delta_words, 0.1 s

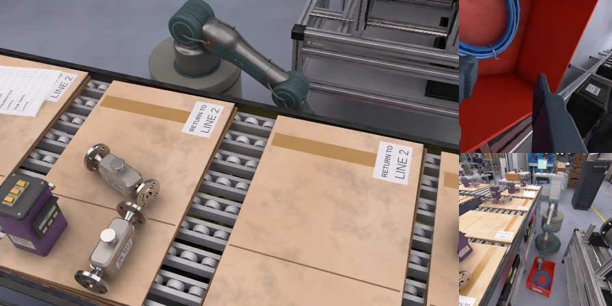R 384 1729 1184, 68 64 -36, 57 -77 -30, 77. Camera 1975, -4 76 65, 100 6 0

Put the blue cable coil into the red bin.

R left 10 up 28 away 5
